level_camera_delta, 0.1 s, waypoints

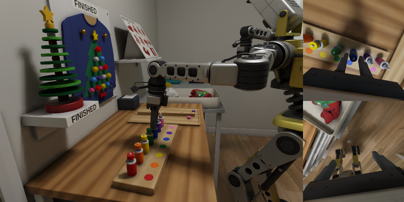R 594 111 1134, 0 100 0, 82 0 58, 110. L -4 266 631, -12 99 2, 20 0 98, 32. Base. Camera 356, -1 27 96, 100 5 0

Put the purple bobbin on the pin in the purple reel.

R501499500 L500498500500499500500 B500500500
